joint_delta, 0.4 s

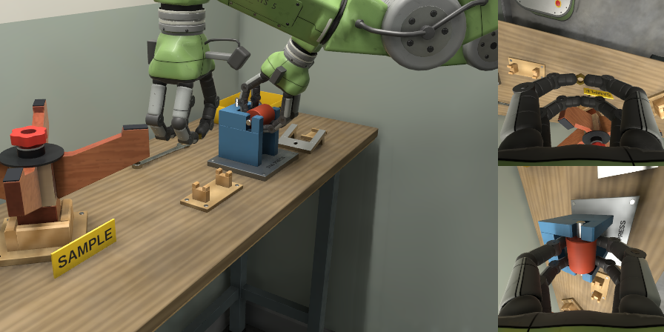R joints -36 -28 51 83 132 97 6, 468 -11 105, 50 -1 -87, -87 2 -50, 36, tips 19 -25 146, 18 27 146, -18 27 146, -18 -25 146. L joints 27 -37 86 63 120 148 14, 390 353 181, 0 0 -100, -18 98 0, 8, tips 18 11 130, 18 -13 131, -18 -6 130, -18 6 129. Torso joints 779. Base. Camera -32 922 447, 45 -80 -39, -87 -50 3

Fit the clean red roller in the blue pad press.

R500505482494510475517485t500536482i500451471m500452473r500546473 L500500500500500500500492t500494496i501509495m500506497r500494497 B500500500
